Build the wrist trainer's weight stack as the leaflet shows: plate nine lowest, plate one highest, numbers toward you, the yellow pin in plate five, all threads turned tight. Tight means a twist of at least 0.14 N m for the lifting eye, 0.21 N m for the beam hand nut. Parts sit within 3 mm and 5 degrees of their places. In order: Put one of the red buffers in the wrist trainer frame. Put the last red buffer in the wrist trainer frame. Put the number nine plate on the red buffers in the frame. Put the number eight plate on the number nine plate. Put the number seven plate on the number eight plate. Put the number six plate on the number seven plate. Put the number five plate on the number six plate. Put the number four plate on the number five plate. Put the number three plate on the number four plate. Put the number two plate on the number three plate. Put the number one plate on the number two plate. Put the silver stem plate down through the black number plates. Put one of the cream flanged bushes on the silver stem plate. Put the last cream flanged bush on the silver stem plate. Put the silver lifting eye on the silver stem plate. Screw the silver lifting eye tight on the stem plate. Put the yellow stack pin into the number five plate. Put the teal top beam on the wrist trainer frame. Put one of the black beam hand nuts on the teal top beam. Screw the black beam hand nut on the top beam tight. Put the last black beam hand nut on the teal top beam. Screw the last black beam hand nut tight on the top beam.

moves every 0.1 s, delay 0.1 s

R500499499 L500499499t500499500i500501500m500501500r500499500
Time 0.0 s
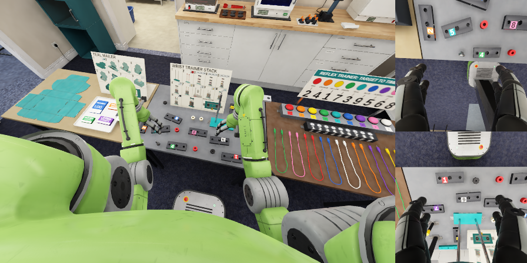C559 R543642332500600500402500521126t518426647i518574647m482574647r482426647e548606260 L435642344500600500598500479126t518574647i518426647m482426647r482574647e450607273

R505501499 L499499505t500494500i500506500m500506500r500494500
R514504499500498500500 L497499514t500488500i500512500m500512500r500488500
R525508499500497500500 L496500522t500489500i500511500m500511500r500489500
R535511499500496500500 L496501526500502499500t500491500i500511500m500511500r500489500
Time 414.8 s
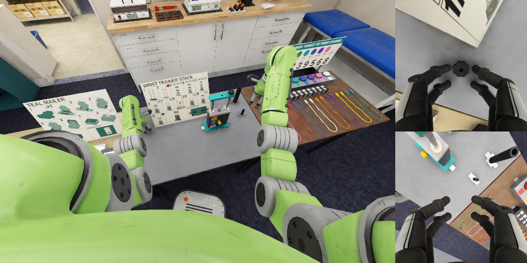C559 R580632376502599511551489585040t519472647i518528647m482528647r482472646e563595297 L411693372500600500562500422039t518528647i518472647m482472647r482528647e437615301

Lt500481498i500513498
Lt500481497i500514497
Lt500480496i500514496
Lt500479493i500516495
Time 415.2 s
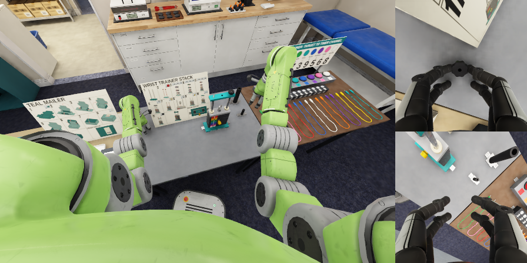C559 R580632376502599511551489585040t519472647i518528647m482528647r482472646e563595297 L411693372500600500562500422023t518516647i518477647m482472647r482528647e437615301

Lt500478492
Lt500479491i500520493
Lt500482492i500523492
Lt500484493i500525492
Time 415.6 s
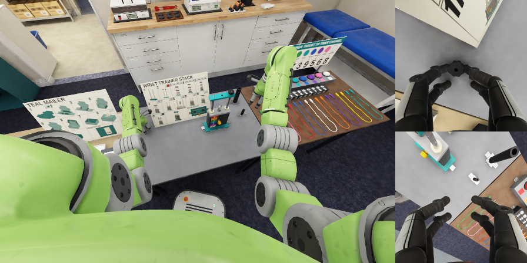C559 R580632376502599511551489585040t519472647i518528647m482528647r482472646e563595297 L411693372500600500562500422022t518509646i518471648m482472647r482528647e437615301

Li500526492
hold
hold
L500491499
L500482499
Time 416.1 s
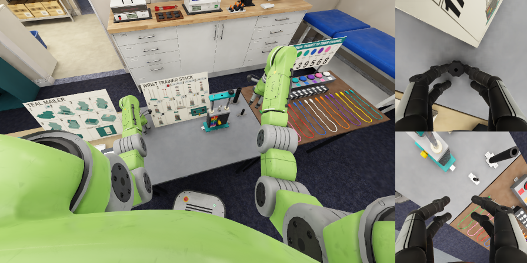C559 R580632376502599511551489585040t519472647i518528647m482528647r482472646e563595297 L411693372500600500562500422022t518509647i518472648m482472647r482528647e437615301

L501471499
L505465498500501500500
L514460498500504500500
L524460497500507500500
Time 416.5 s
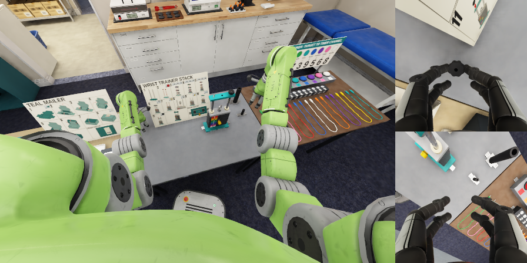C559 R580632376502599511551489585040t519472647i518528647m482528647r482472646e563594297 L411683372500600501562500422022t518509647i518472648m482472647r482528647e438612299

L537459498500511500500
L547458499500514499500
L554457501500516499500
L557458502500517499500
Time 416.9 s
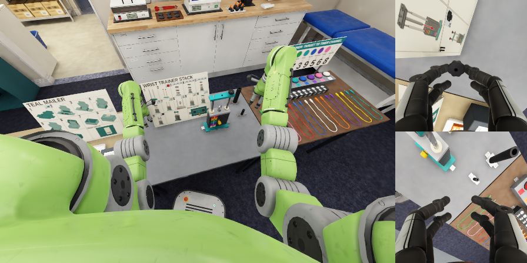C559 R580632376502599511551489585040t519472647i518528647m482528647r482472646e563595297 L425667372500600502550502414022t518509647i518472648m482472647r482528647e444607295

L558459504500518500500
L558461505500518500500
L559461505500518499500
L559461505499518499500e520479512
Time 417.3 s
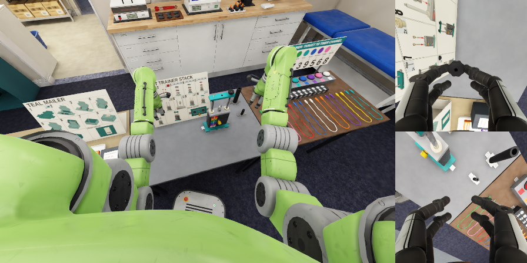C559 R580632376502599511551489585040t519472647i518528647m482528647r482472646e563595297 L451649373500600503525503403022t518509647i518472648m482472647r482528647e453598296

L559461505499518499500e521480516
L559461505500518500500
L559462505500518500500
L559462505500518499500
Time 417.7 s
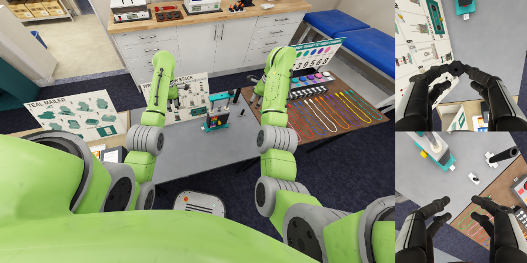C559 R580632376502599511551489585040t519472647i518528647m482528647r482472646e563595297 L471636375500600502503502400022t518509647i518472648m482472647r482528647e460593299

L558462505500517499500
L557464504500517500500
L551468504500516500500e527478518
L544473503499514500500e525483519
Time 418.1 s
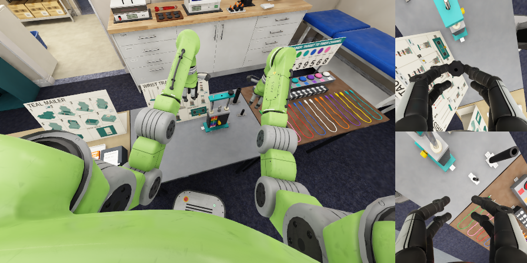C559 R580633376502599511551489585040t519472647i518528647m482528647r482472646e563595297 L495621377500600502478502402022t518509647i518472648m482472647r482528647e471580306

L534482502499511500500
L525490501499508500500
L514501500
L506507499500502499500
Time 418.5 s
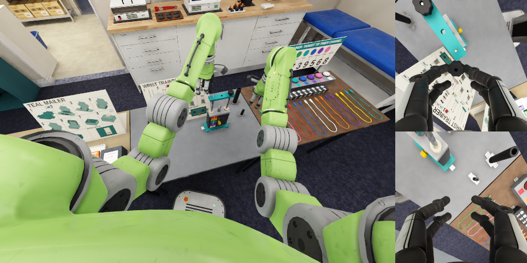C559 R580632376502599511551489585040t519472647i518528647m482528647r482472646e562595297 L511613378499600500462500408022t518509647i518472648m482472647r482528647e479574311

L501508498
hold
hold
hold
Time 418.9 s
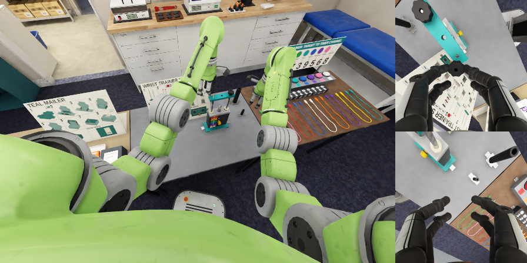C559 R580632376502599511551489585040t519472647i518528647m482528647r482472646e563595297 L513615378500600500460500408022t518509647i518472648m482472647r482528647e480575312

hold
hold
hold
L498499499
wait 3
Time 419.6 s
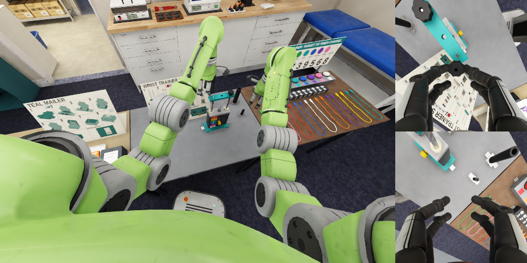C559 R580632376502599511551489585040t519472647i518528647m482528647r482472646e563595297 L512615379500600500460500408022t518509647i518472648m482472647r482528647e480575312

L504500496501500500500
L508501493503500499500
L509502493503500498500
L507502494
L503501496501500499500
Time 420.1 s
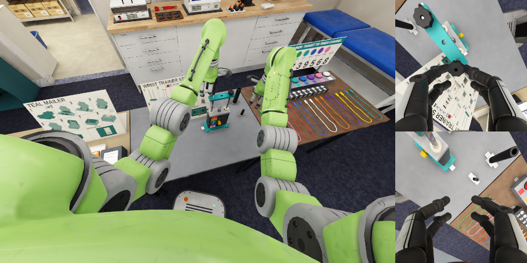C559 R580632376502599511551489585040t519472647i518528647m482528647r482472646e563595297 L515616377502600503460503408022t518509647i518472648m482472647r482528647e481578309

L501500498
hold
hold
hold
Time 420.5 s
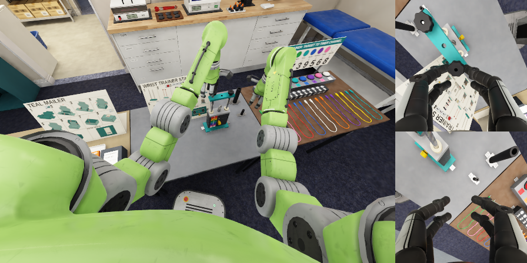C559 R580632376502599511551489585040t519472647i518528647m482528647r482472646e563595297 L516616376502600503460504408022t518509647i518472648m482472647r482528647e481578309

L499501498
L499503498
L499504499
L499504499
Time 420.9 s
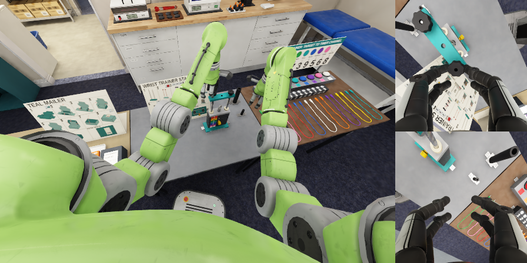C559 R580632376502599511551489585040t519472647i518528647m482528647r482472646e563595297 L516617376502600504460504408022t518509647i518472648m482472647r482528647e481579309

L499506499
L499508499500499501500
L499499499500500501500
hold
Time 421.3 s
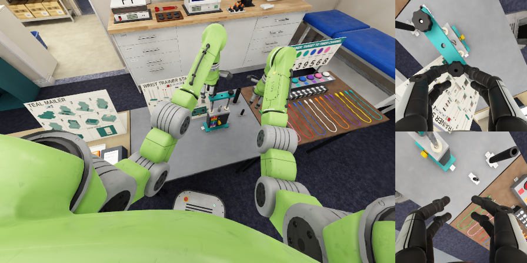C559 R580632376502599512551489585040t519472647i518528647m482528647r482472646e563595298 L516617377503600504461505408022t518509647i518472648m482472647r482528647e481580309

hold
hold
hold
hold
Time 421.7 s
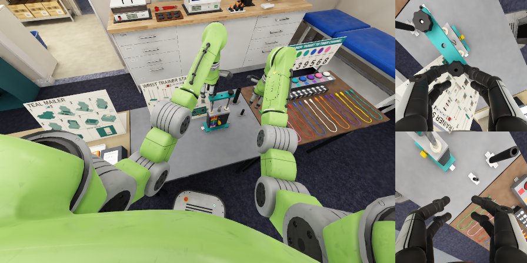C559 R580632376502599511551489585040t519472647i518528647m482528647r482472646e563595297 L516617376502600504460505408022t518509647i518472648m482472647r482528647e481579309

hold
L500501499
L500502499
hold
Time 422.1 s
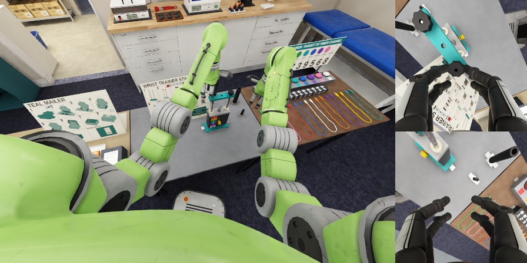C559 R580632376502599511551489585040t519472647i518528647m482528647r482472646e563595297 L516617377502600504460505408022t518509647i518472648m482472647r482528647e481579309

L499502499
L499501499
L500500499
hold
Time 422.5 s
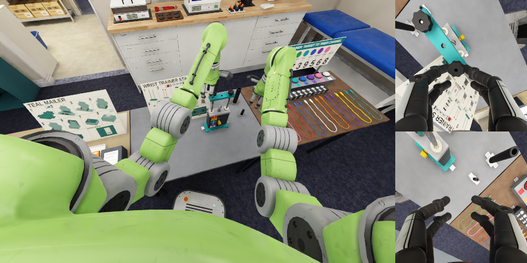C559 R580632376502599511551489585040t519472647i518528647m482528647r482472646e563595297 L516617377502600504460505408022t518509647i518472648m482472647r482528647e481579309

L500500498
L498498498
L498498499
L498500499
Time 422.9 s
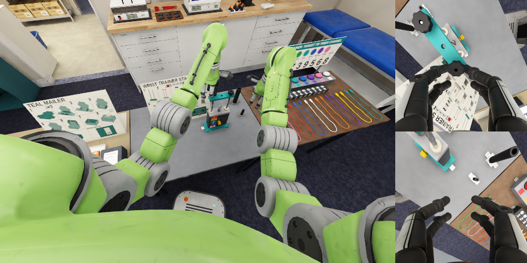C559 R580632376502599511551489585040t519472647i518528647m482528647r482472646e562595297 L516617376502600504460504408022t518509647i518472648m482472647r482528647e481579308

hold
L499502499
L499503499
L499503499500499500500
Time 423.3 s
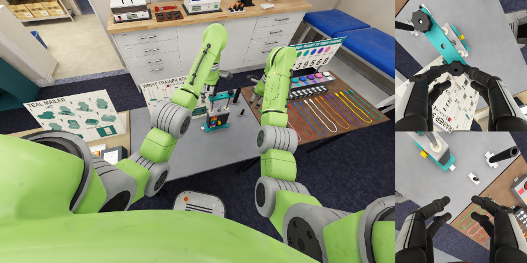C559 R580632376502599511551489585040t519472647i518528647m482528647r482472646e563595297 L516618377502600504460504408022t518509647i518472648m482472647r482528647e481579309

L499502499
L499502499
L499502499500500501500
L499503499
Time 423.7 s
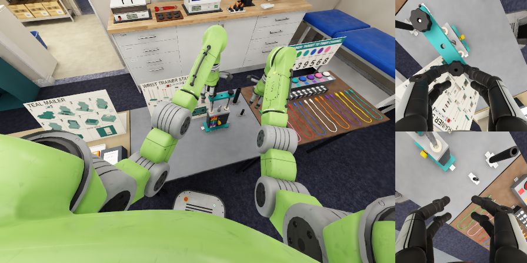C559 R580632376502599511551489585040t519472647i518528647m482528647r482472646e563595297 L516619377502600504461504408022t518509647i518472648m482472647r482528647e481580309

hold
L498502499499500500500
L498502499499501501500
L498503499
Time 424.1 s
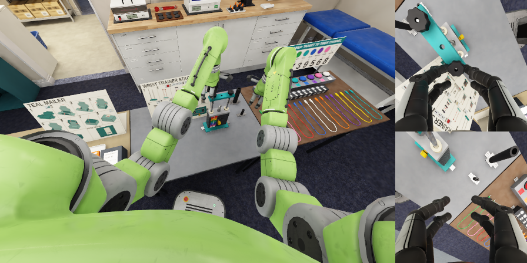C559 R580632376502599511551489585040t519472647i518528647m482528647r482472646e562595297 L516620377501600503460503408022t519509647i518472648m482472647r482528647e481580309

hold
L499504498
L499504499500500500500
L498503499
L498503499500500499500
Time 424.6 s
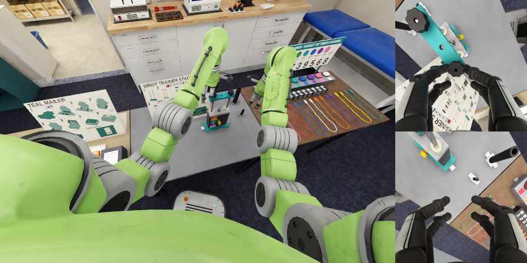C559 R580632376502599511551489585040t519472647i518528647m482528647r482472646e563595298 L517620377501600503460504408022t518509647i518472648m482472647r482528647e481581309

hold
L499500499
hold
hold
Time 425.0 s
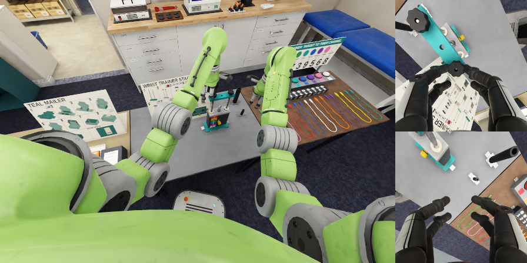C559 R580632376502599511551489585040t519472647i518528647m482528647r482472646e563595298 L517620377502600504460504408022t518509647i518472648m482472647r482528647e481581309

L499500499
hold
Lt500491496i500516496m500495500r500505500
Lt500513499i500497500
Lt500510497i500495500
Lt500509496i500495500
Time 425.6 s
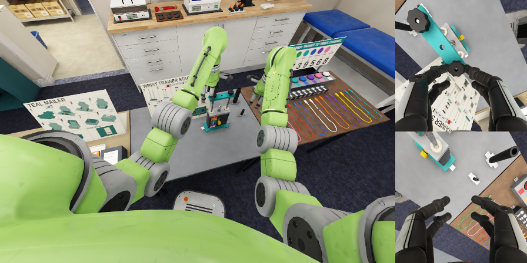C559 R580632376502599511551489585040t519472647i518528647m482528647r482472646e563595297 L517620377502600503460504408024t519512646i518471648m482469647r482531647e481581309

Lt500509500i500497500
Lt500505503i500501500
Lt500502503i500502499
Lt500498501
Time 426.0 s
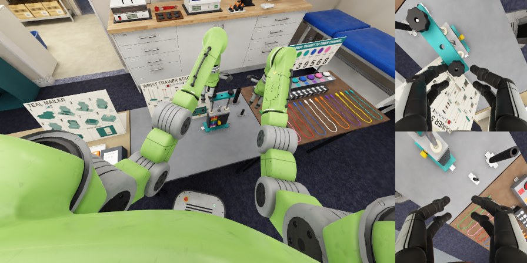C559 R580632376502599511551489585040t519472647i518528647m482528647r482472646e563595297 L517620377502600503460504408041t519525645i518467648m482468647r482532647e481581309

hold
Lt500499500
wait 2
L503498506499500501500
L504497513497500502500
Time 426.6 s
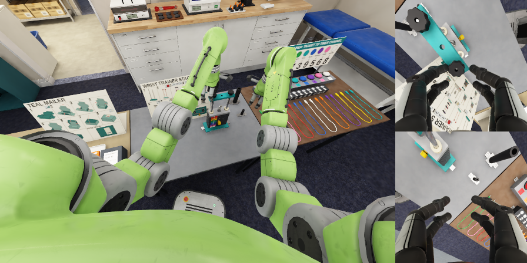C559 R580632376502599511551489585040t519472647i518528647m482528647r482472646e563595297 L517620377502600503460504408037t519523646i518469647m482468647r482532647e481581309

L497497518
L487498515
L481499494t500494499
L484500472t499488498
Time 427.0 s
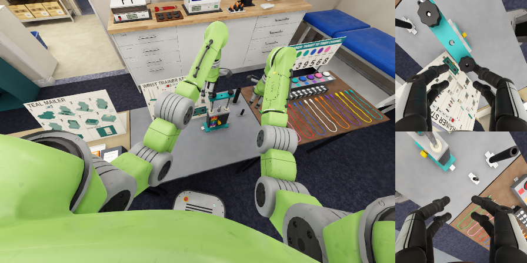C559 R580632376502599511551489585040t519472647i518528647m482528647r482472646e562595297 L515619383499600500460500408042t519528647i518469647m482468647r482532647e482576316

L505500465t500494499
L527499476t500501500
L535500502t500504501i500506499
Re500499502 L525500525t500504501i500516498e519491531
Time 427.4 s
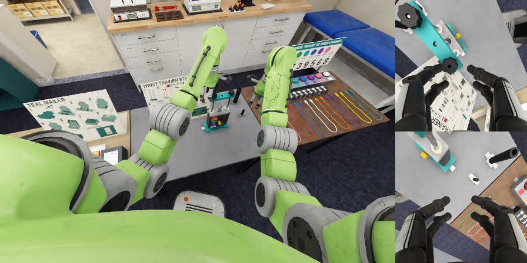C559 R580632376502599511551489585040t519472647i518528647m482528647r482472646e564595297 L517619373500600501461501408044t518519646i518459648m482468647r482532647e482578307

L496499531e504494528
L470500521500500499500t500501500e488501513
L461499495e480509491
L470499474t497483496e483513476
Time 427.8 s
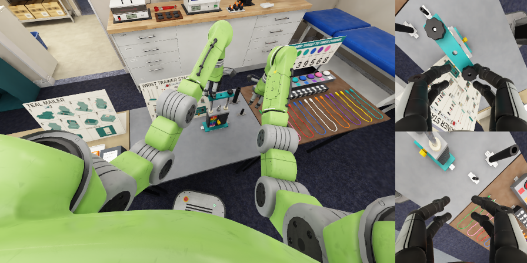C559 R579632376502599512551489585040t519472647i518528647m482528647r482472646e561594298 L515619383500600500460499408041t519531648i518474646m482468647r482532647e479576314

L501500468t498487496e498509477
L528500477t500498499
L539500501t501504501
L529501522t501506502
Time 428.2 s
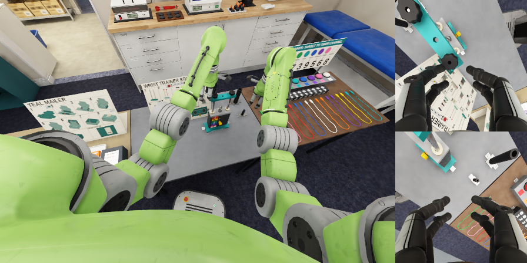C559 R580632376503599511551489585040t519472647i518528647m482528647r482472646e565595296 L517620374501600501461501408039t517516645i518461647m482468647r482532647e483579307

L499499529
L471499519
L460499495t499499500
L467500475t497486497
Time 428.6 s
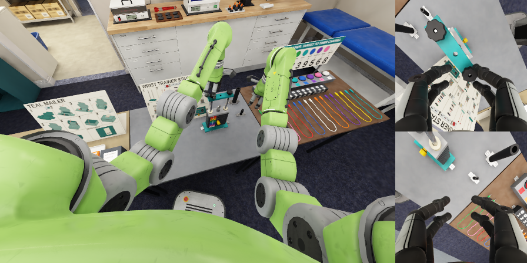C559 R579633376502599512551489585040t519472647i518528647m482528647r482472646e560595298 L515620383500600500461500408040t520531648i518475646m482467647r482532647e479577315

L500501469t498489497
L528500477t500497499e514501490
Re501499502 L539500501t501503501e522496514
L531500521
